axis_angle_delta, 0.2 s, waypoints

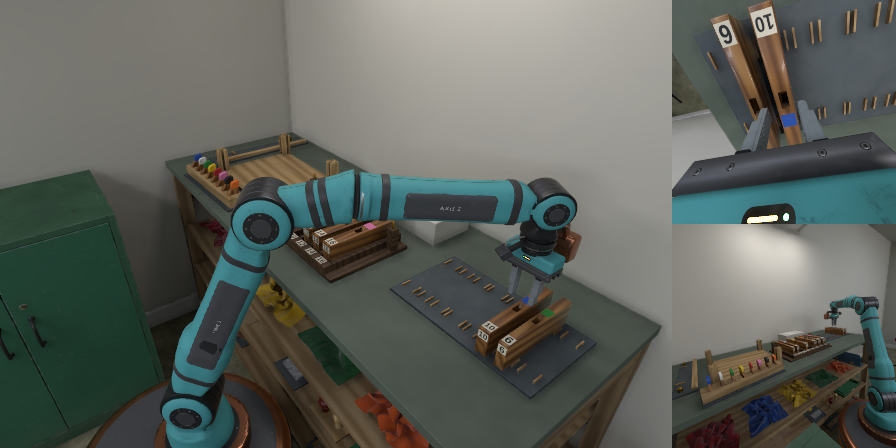R 727 -421 980, 0 0 -100, -6 100 0, 39. Base. Camera -12 -847 1610, 45 73 -51, 85 -53 -1

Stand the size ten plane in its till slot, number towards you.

position: 0.0 0.0 -3.8; rotation: -0.84 -0.53 0.12 0.4
base: 0.0 0.0 0.0
